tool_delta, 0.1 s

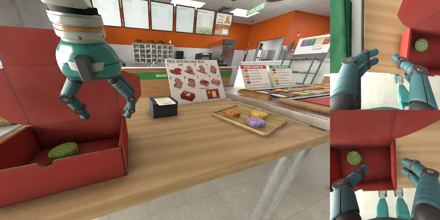R -136 101 239, -12 94 33, 96 2 29, 73, tips 0 -46 146, 12 44 147, -12 45 146. L -406 86 145, -9 95 30, 95 0 30, 29, tips 0 24 146, 12 -22 146, -12 -22 146. Base. Head -17 22. Camera 228, 0 38 93, 100 0 0

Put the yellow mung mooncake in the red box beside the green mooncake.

R498569498498499503501t500500500i500500500m500501500 L500500499500500500501t500499500i500500500m500500500
